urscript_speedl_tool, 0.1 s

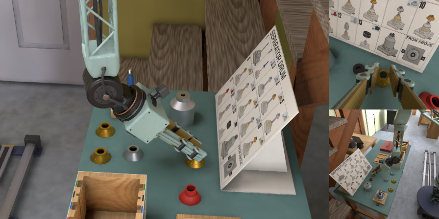R 110 924 1072, 68 71 17, 25 0 -97, 30. Camera 971, 2 60 80, 100 -3 0

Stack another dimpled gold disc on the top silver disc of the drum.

speedl(in_tool([0.045, -0.009, -0.054, 0.00, 0.00, 0.00]), a=5)
rq_move(254)
